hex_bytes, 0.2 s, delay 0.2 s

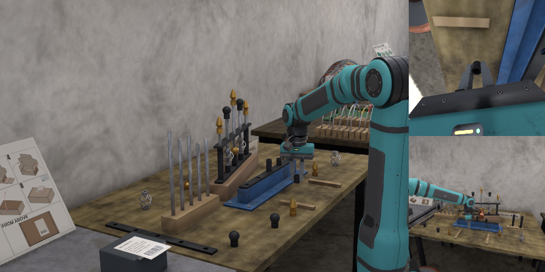R 306 575 1742, 1 100 0, -95 1 32, 19. Base. Camera 1410, -1 23 97, 100 3 0

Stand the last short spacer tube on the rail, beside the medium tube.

8199F7709800800800FFF800800800
